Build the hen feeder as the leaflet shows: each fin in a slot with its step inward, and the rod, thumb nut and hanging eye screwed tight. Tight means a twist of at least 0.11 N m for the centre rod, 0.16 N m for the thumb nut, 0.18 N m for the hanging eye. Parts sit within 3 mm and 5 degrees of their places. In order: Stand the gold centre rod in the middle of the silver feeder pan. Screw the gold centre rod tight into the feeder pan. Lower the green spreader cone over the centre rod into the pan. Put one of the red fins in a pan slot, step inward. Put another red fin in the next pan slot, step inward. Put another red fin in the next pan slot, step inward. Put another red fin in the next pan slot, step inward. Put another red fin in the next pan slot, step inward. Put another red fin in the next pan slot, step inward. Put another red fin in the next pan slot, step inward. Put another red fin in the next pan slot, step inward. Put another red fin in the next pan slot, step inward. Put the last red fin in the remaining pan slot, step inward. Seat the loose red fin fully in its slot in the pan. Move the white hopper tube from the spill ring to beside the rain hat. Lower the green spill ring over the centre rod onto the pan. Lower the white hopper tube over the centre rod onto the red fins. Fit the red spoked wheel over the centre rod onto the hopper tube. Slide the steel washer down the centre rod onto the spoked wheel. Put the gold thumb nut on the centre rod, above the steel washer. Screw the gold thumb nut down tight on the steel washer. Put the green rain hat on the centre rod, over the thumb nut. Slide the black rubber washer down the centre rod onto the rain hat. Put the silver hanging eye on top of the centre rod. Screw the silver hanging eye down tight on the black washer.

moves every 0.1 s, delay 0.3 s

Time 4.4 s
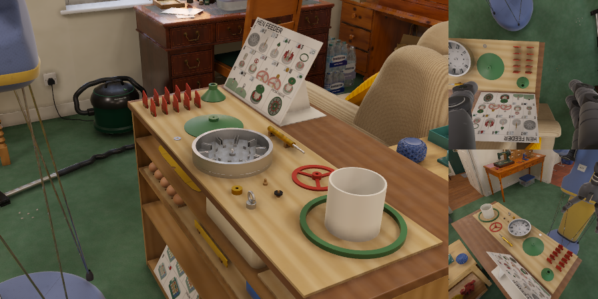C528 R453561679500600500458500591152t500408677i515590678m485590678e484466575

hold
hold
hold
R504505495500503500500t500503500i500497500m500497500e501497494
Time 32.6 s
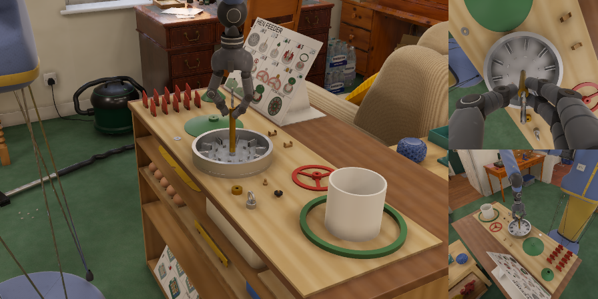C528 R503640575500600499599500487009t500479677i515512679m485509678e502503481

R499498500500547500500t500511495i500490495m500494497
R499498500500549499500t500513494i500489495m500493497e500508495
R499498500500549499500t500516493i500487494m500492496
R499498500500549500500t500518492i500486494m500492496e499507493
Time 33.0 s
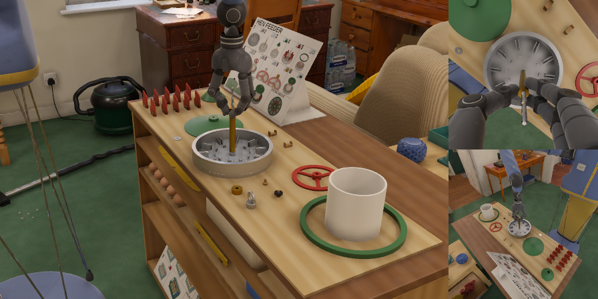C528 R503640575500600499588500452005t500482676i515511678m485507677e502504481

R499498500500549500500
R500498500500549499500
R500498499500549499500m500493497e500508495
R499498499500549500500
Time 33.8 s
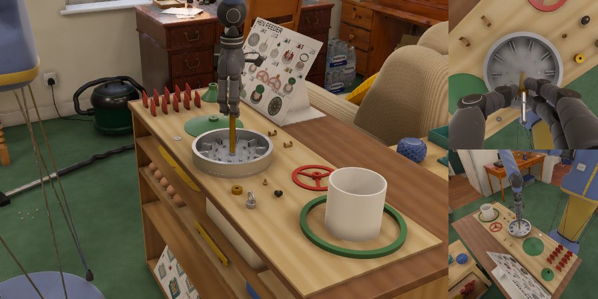C528 R503641575500600499464499407003t500483676i515509677m485505676e502510478

R499498498500548500500e499507496
R499498498500549500500
R498498498500549500500
R498498498500548500500e499507496
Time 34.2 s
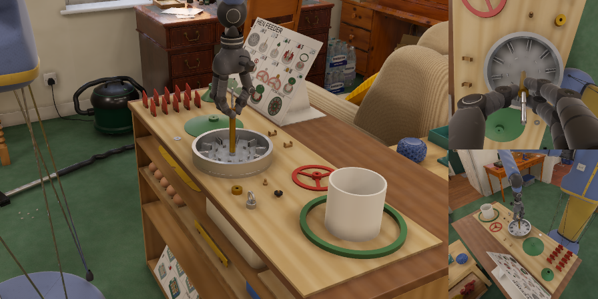C528 R503641575500600500412500453002t500483676i515510677m485505676e502514477

R498498499500549500500
R498498499500550500500
R497498499500549500500e499506497
R497498499500548500500
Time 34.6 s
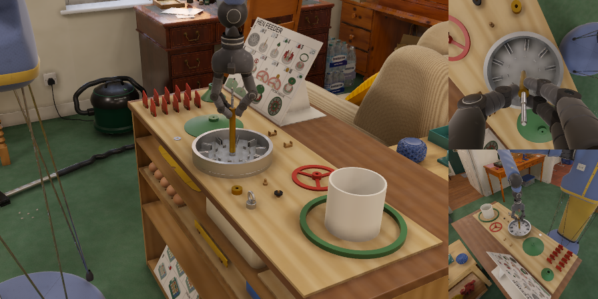C528 R503641575500600500402500522002t500483676i515510678m485506676e502516476

R497498499500549500500
R497498499500549500500e499507497
R497498500500549500500
R497498500500548500500
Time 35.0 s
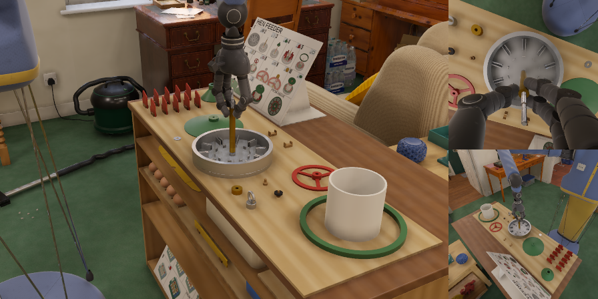C528 R503641575500600500434500575002t500483676i515510678m485506676e502518475

R498498500500549500500e499507498
R498498500500549500500
R498498501500549500500e500505498
R498498501500549500500
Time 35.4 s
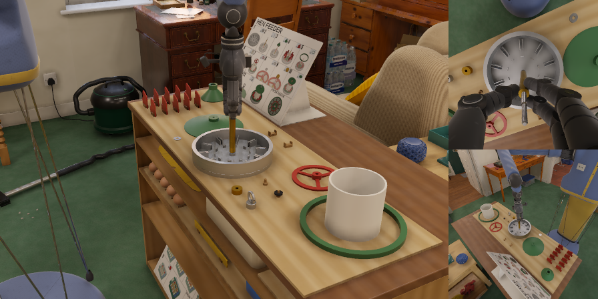C528 R503641575500600500508500600002t500483676i515510678m485506676e501521474

R498498501500549500500t500518492i500485493m500492497
R498498501500548500500e499507497
R499498501500533500500
hold
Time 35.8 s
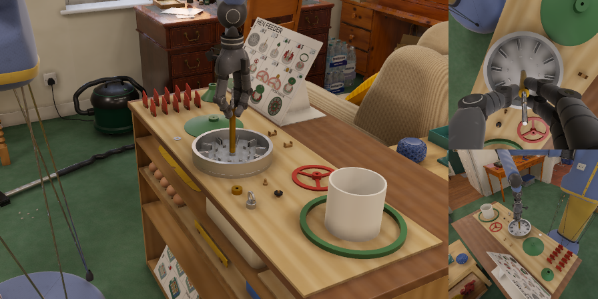C528 R503641575500600500571500570002t500483676i515510678m485506676e501523474

R499498501500502500500t500517493i500486494
Rt500517492m500493497
Rt500516493i500487494
Rt500507497i500495498m500497499e500495498
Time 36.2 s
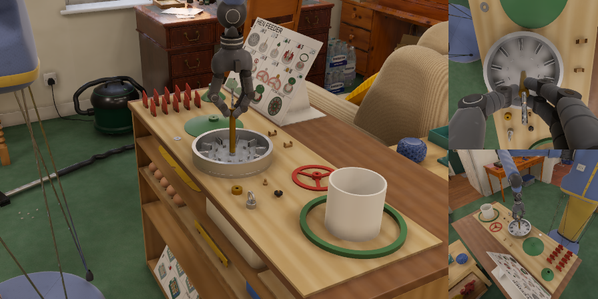C528 R503641575500600499595500530002t500483676i515510678m485506676e501525473

R499498501500499500500t500499500i500501500m500501500
R499498501500498500500t500498500i500502500m500502500e500490502
R499498501500498500500t500497500i500503500m500503500e500489502
R499498501500496500500t500497500i500504500m500505500
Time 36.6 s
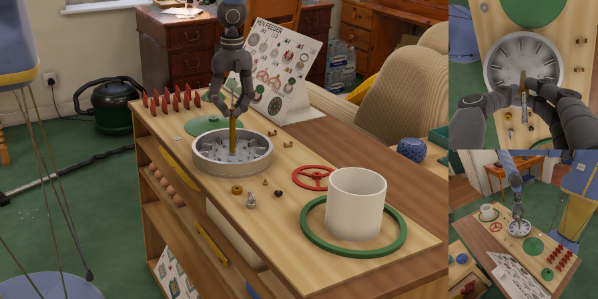C528 R503641575500600500596500530003t500483676i515510678m485506676e501524473

R498498500500492500500t500494500i500510500m500513501
R498499500500479500500m500515501
R499499500500463500500t500499500i500506500m500512501e499498498
R499499501500454500500t500502500i500502500m500504501
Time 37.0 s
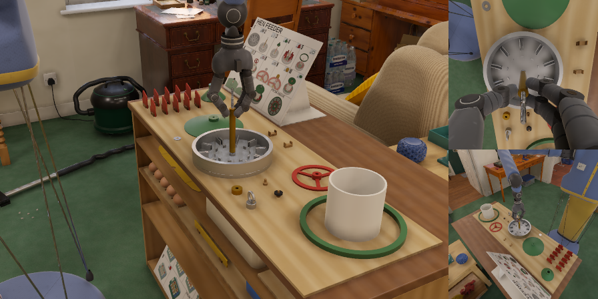C528 R503641575500600499594500534011t500479676i515514678m485510676e502520475

R498498501500452500500e500493502
R498498500500452500500
R499498500500452499500
R498499500500452500500e499497500
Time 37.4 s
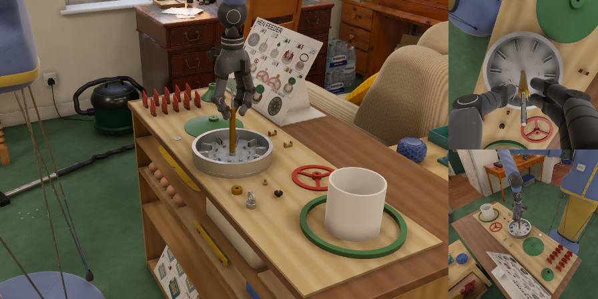C528 R503641575500600500563500578023t500477676i515521678m485522678e502519475

R499498501499451500500
R499498501499451500500e500494501
R499498501500450500500
R498499500500450500500e500494501
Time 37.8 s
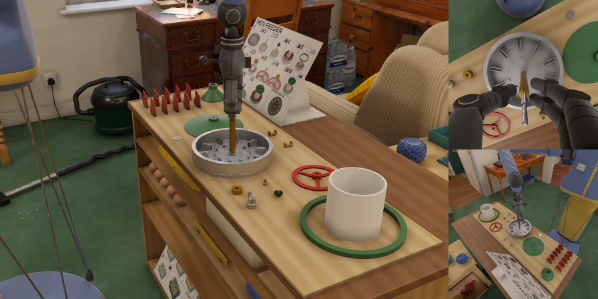C528 R503641575500600500506500600022t500477676i515521678m485521678e502516475

R498498500500450500500
R499498501500449500500
R499500500500451500500e499496500
R499499500500453499500
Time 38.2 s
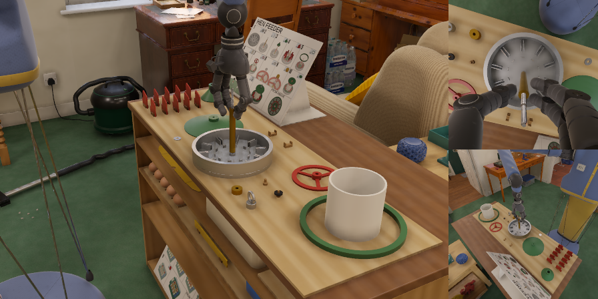C528 R503640575500600500431500573022t500477676i515521678m485521678e502513477

R498498500500453499500e499502498
R498498501499452500500
R498499500499451500500
R499498501500450500500e500494502
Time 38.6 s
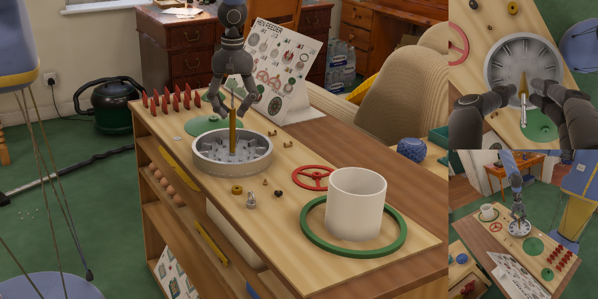C528 R503641575500600500400500510022t500477676i515521678m485521678e502511478

R498499500500450500500
R499498501500449500500
R498499500500450500500e499494501
R499498500500450500500
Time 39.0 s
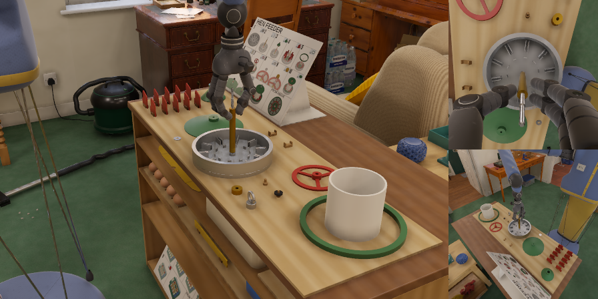C528 R503641575500600499414500449022t500477676i515521678m485521678e502510478

R499498501500450500500
R499498501500450500500e500494504
R499499500500449500500
R499498500500449500500e499491503
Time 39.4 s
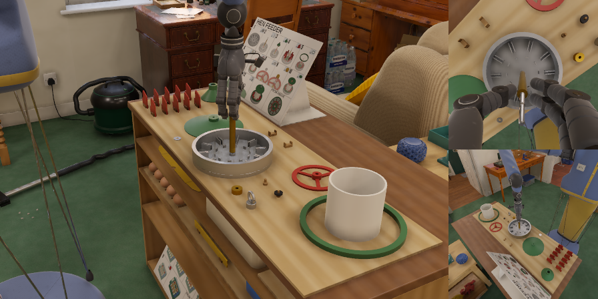C528 R503641575500600499479499402022t500477676i515521678m485521678e502506480

R498499500500449500500
R498498501500450500500
R499498500500450500500e499492503
R499498501500450500500
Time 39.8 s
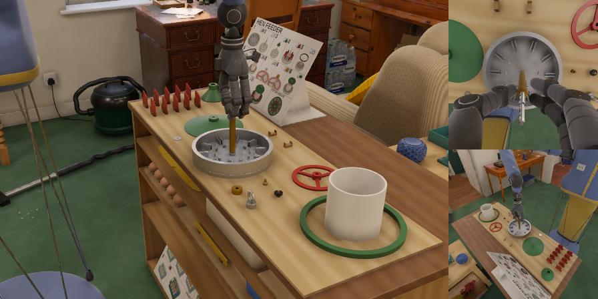C528 R503641575500600499551499414022t500477676i515521678m485521678e502503481

R498498501500451500500
R498499500500466500500
R499499500500486500500
R499499500500497500500
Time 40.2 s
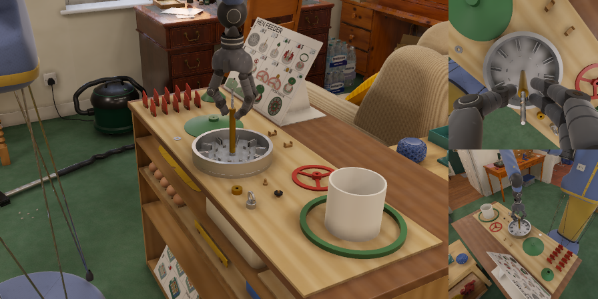C528 R503641575500600499595500470022t500477676i515521678m485521678e501499483

hold
hold
R499498501500501500500t500502500i500498500m500498500
R499498501500502500500t500504500i500496500m500496500
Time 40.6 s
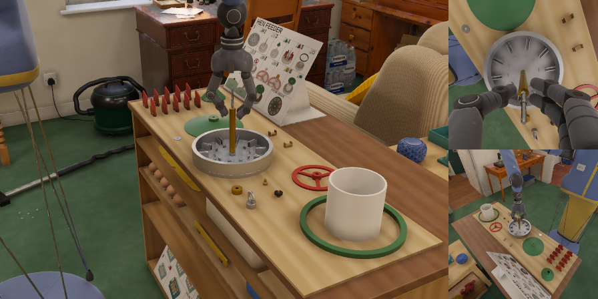C528 R503641575500600500600500491022t500477676i515521678m485521678e501498483

Rt500504500i500496500m500496500
R498499501500502499500t500504500i500496500m500496500
R499498501t500499500i500496500m500496500
R499498501500502500500i500496500m500496500
Ri500496500m500496500
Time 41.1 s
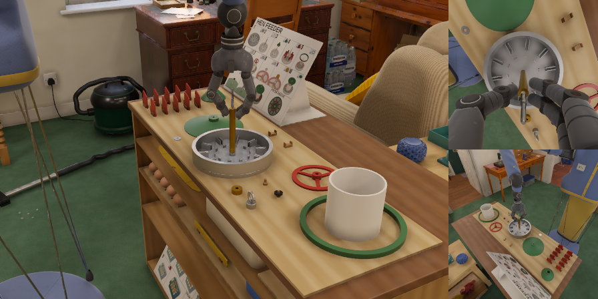C528 R503641575500600500599500490016t500480676i515518678m485518678e501498483

R499499501500502500500i500495500m500496500
R499498501500507500500i500495500m500496500e501509496
R499498501500514500500i500495500m500496500e501517492
R499499500500527500500i500495500m500495500
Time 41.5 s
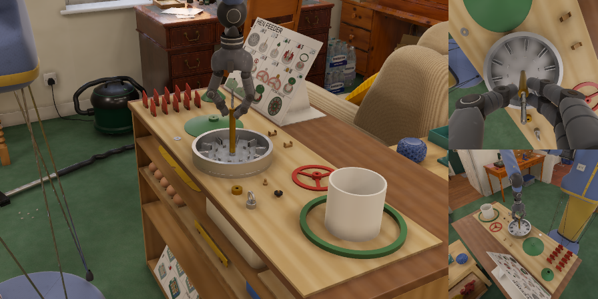C528 R503641575500600500599500487012t500479677i515514678m485514678e501498483

R498500500500540500500t500506498i500497498m500497498
R498498501500547499500t500513495i500493496m500492496
R498499501500549499500t500519492i500489494m500488494
R498498501500549500500i500488494m500488494e500508495
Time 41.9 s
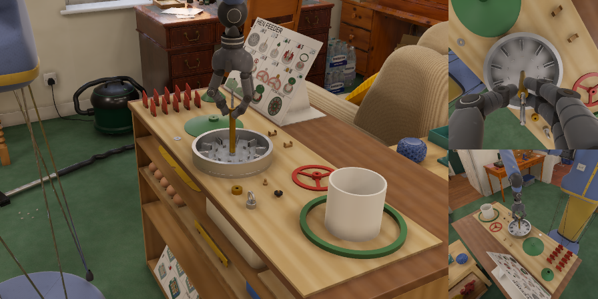C528 R503641575500600500594500466008t500479677i515509678m485510678e502503481

R499498500500549500500t500517492m500487494
R499498500500548500500t500517493
R499497500500549500500i500488495e500509497
R499498500500549500500
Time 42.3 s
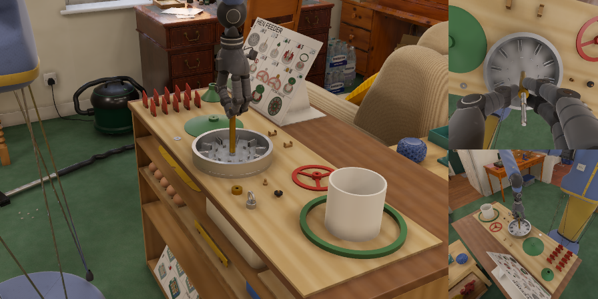C528 R503641575500600500550500413003t500482675i515508677m485509677e502507480

R499498501500548500500
R498498500500547500500e499502497
R498498500500547499500e499497499
R498498501500547499500
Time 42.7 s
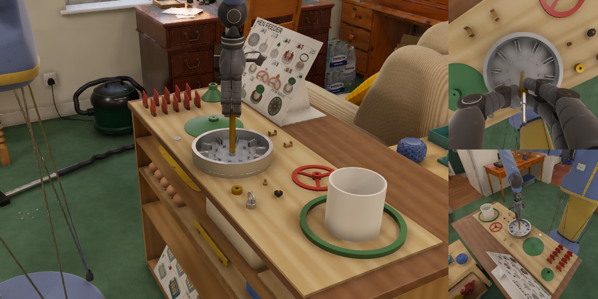C528 R503641575500600499489499401003t500482676i515507677m485508677e502510478

R498498501500548500500e500506497
R499498500500549500500
R499498500500549500500
R498498501500548500500e500508496
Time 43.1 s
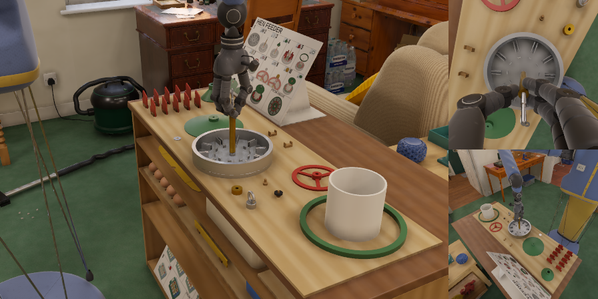C528 R503641575500600500422500437003t500483676i515507677m485508677e502511478

R498498501500548500500
R499498501500549500500e499506495
R498498501500549499500
R498498501500549499500
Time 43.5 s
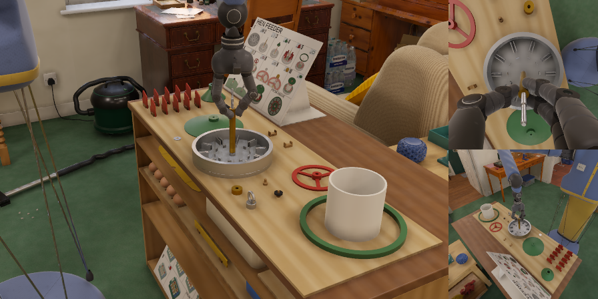C528 R503641575500600499400500503003t500483676i515507677m485508677e502514477

R499498501500548500500e500505496
R499498501501549500500
R499498501500549500500
R499498501500549500500e499508496
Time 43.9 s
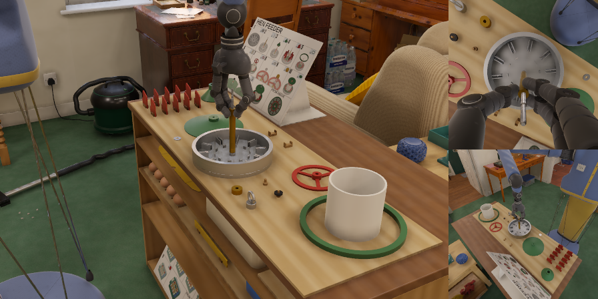C528 R503641575500600499426501568003t500483676i515507677m485508677e502517476

R499498501500549499500
R499498501500548499500
R499498501500548500500e499507497
R499498501500549500500
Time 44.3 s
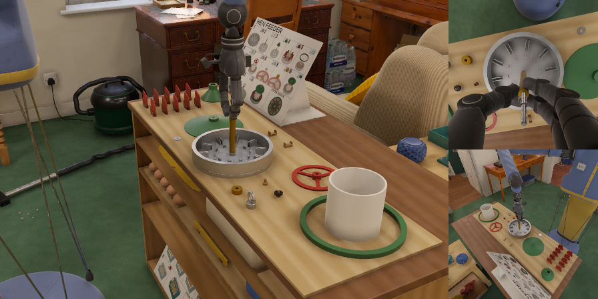C528 R503641575500600499489501599003t500483676i515507677m485508677e502519475

R499498501500550499500e500505497
R499498501500550499500
R499498501500548500500e499504497
R499498501501534500500
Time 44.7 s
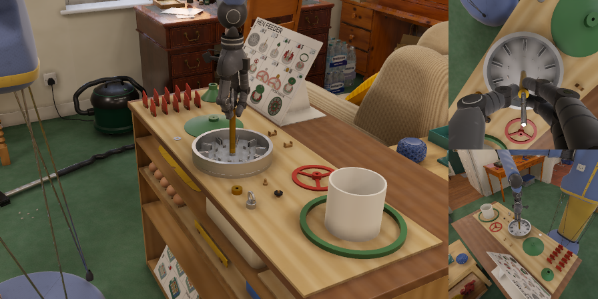C528 R503641575500600499549501587003t500483676i515507677m485508677e502522475

R499498501500515500500
hold
hold
Rt500516493i500490495m500490495e500496498
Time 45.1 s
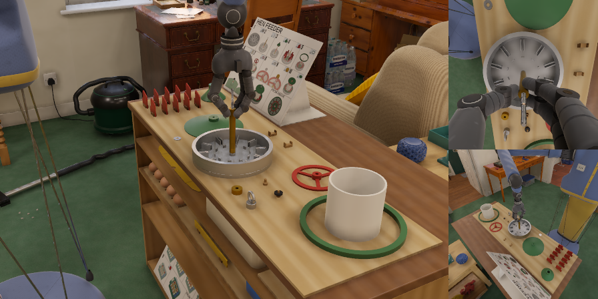C528 R503641575500600500595500532003t500483676i515507677m485508677e502524474

R499498500500498499500t500507497i500495498m500495498
Rt500499500i500501500m500501500e499490500
R499498500500498500500t500498500i500502500m500502500e499490499
R499498501500495500500t500497500i500503500m500503500e499493499
